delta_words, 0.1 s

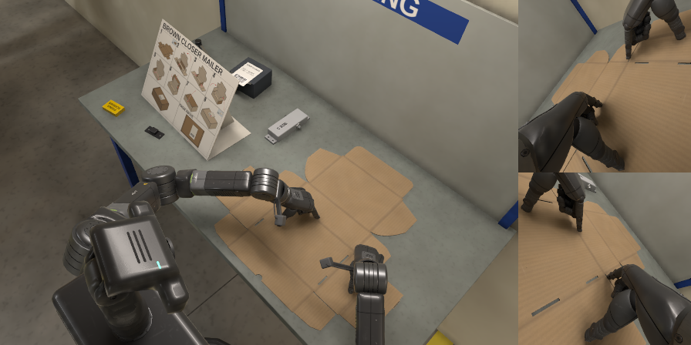R 270 1094 483, 0 100 0, 31 0 95, 72, tips 16 -12 123, 15 106 123, 6 44 74, -10 40 66, -21 39 60. L 124 1095 644, 0 100 0, -98 0 -21, 73, tips 16 13 123, 15 -105 124, 7 -44 74, -10 -40 66, -21 -39 60. Base. Camera 1107, 0 80 60, 100 0 0

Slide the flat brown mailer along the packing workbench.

R right 4 down 3 near 5 tipaway 0 close 2t496501500i500498501m500500501r500501500l500500500 L right 3 down 2 near 4 tipaway 0 close 16t503495502i502500500m500500501r500500500l500500500 B500500500
